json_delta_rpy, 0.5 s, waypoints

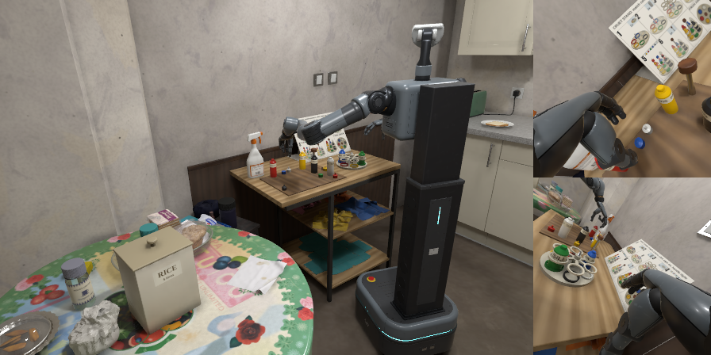R 707 -161 135, 7 28 -96, 26 92 29, 96, tips 17 -13 122, 29 106 123, 6 107 125, -18 107 121. L 533 490 148, 1 0 -100, -100 -8 -1, 59, tips 16 -9 124, 27 -84 125, 6 -84 125, -13 -40 66. Base. Camera -1325 985 762, 91 -18 -37, -21 -98 -5

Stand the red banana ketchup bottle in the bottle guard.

{"right": {"position": {"x": -0.1, "y": 0.0, "z": 0.0}, "grip": 0.99, "thumb": {"thumb_x": 0.1, "thumb_y": -0.1, "thumb_z": 0.6}, "index": {"index_x": 0.0, "index_y": 0.1, "index_z": 0.0}, "middle": {"middle_x": 0.0, "middle_y": 0.2, "middle_z": 0.0}, "ring": {"ring_x": -0.5, "ring_y": -0.1, "ring_z": 0.0}}, "left": {"position": {"x": -1.0, "y": 89.4, "z": -11.8}, "rotation": {"roll": 0.3, "pitch": -0.3, "yaw": 2.9}, "thumb": {"thumb_x": 0.0, "thumb_y": 0.3, "thumb_z": 0.0}, "index": {"index_x": 0.0, "index_y": -0.2, "index_z": 0.0}, "middle": {"middle_x": 0.0, "middle_y": -0.2, "middle_z": 0.0}, "ring": {"ring_x": -0.2, "ring_y": 0.2, "ring_z": -0.7}}, "base": {"forward": 0.1, "left": 0.0, "turn_left": 0.0}}
